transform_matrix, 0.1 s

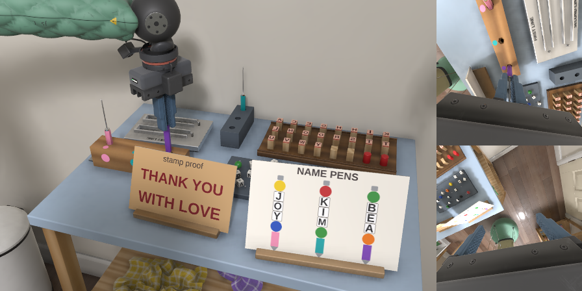R 718 -255 328, 0 0 -100, 0 -100 0, 110. L 742 315 124, 0 0 -100, 95 -30 0, 10. Camera 154 -184 553, 71 46 -54, 52 -85 -3
right matrix: 1.000 0.000 -0.002 0.718 0.000 -1.000 -0.002 -0.255 -0.002 0.002 -1.000 0.328; gripper: 0.110
left matrix: 0.299 0.954 -0.004 0.742 0.954 -0.299 0.000 0.315 -0.001 -0.004 -1.000 0.124; gripper: 0.010

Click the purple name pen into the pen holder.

right matrix: 1.000 -0.001 -0.002 0.718 -0.001 -1.000 -0.002 -0.255 -0.002 0.002 -1.000 0.328
left matrix: 0.299 0.954 -0.002 0.742 0.954 -0.299 -0.001 0.315 -0.001 -0.002 -1.000 0.115; gripper: 0.000
